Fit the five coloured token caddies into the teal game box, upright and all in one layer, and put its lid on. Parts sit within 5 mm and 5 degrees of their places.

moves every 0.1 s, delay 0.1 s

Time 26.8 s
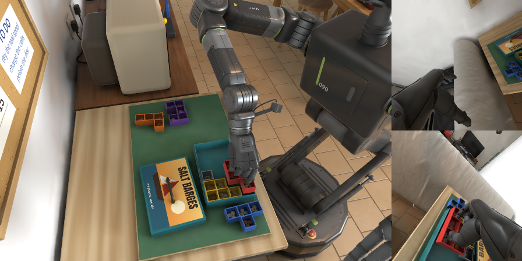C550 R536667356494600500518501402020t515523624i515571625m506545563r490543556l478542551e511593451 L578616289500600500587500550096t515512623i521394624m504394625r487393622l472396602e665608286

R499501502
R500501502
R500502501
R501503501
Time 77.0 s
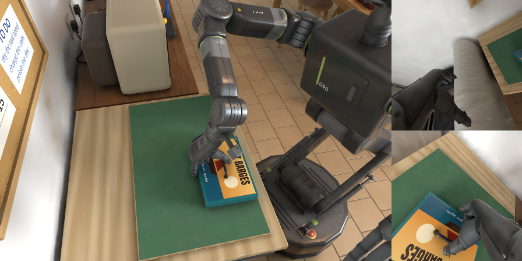C550 R513672364530595507407531482067t515491623i515603625m507543573r490541564l478539557e513592441 L578616289500600500587500550096t515512623i521394624m504394625r487393622l472396602e665608286

R501495502l500500502
R501490502r500500501
R500480501
R500469501
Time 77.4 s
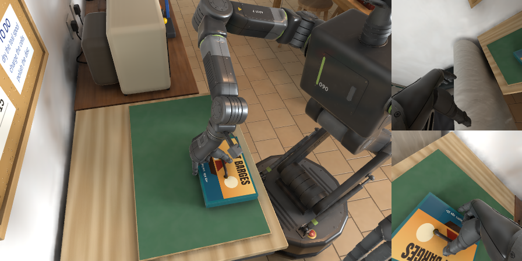C550 R513669364530595507407531482067t515490624i515602625m507543574r490541565l478539559e514591441 L578616289500600500587500550096t515512623i521394624m504394625r487393622l472396602e665608286

R500459501
R500453501
R501453501e509476506
R501457501
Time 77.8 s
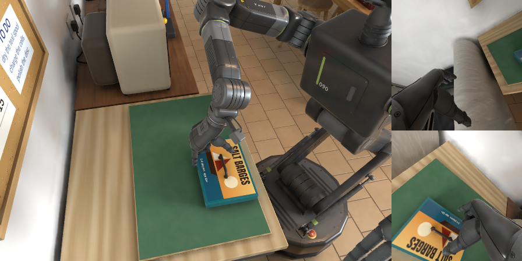C550 R513652364530595507406531482067t515490624i515602625m507543574r490541566l478539559e516582444 L578616289500600500587500550096t515512623i521394624m504394625r487393622l472396602e665608286

R501467501
R500479501
R500489502
hold
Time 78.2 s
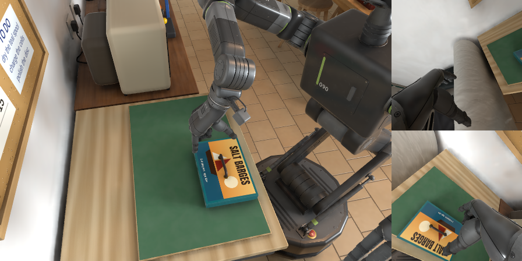C550 R513641364530595507407531482067t515490624i515602625m507543574r490541566l478539559e518578445 L578616289500600500587500550096t515512623i521394624m504394625r487393622l472396602e665608286

hold
hold
hold
hold
